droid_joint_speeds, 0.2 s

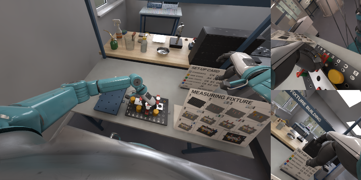R joints 42 63 -39 134 17 -69 62, 502 -269 384, 56 0 -83, 83 0 56, 65, tips 15 6 125, 24 87 125, 7 87 126. L joints 52 22 -74 84 83 -61 -55, 382 5 96, 0 0 -100, 25 97 0, 19, tips 22 -30 124, 24 -65 125, 6 -64 124. Torso joints 471. Base. Head 14 53. Camera 97 18 659, 58 15 -80, 25 -97 0

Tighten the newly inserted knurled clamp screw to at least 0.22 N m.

[0.00, -0.01, 0.00, 0.00, 0.00, -0.01, 0.00, 0.31, 0.000, 0.000, 0.000, 0.000, 0.000, 0.000, 0.000, 0.000, 0.000, 0.02, -0.03, 0.00, -0.07, 0.09, -0.08, -0.19, 0.95, -0.006, 0.001, 0.003, 0.000, 0.000, 0.000, 0.000, 0.000, 0.000, 0.000, 0.000, 0.000, 0.00, 0.00, 0.00]
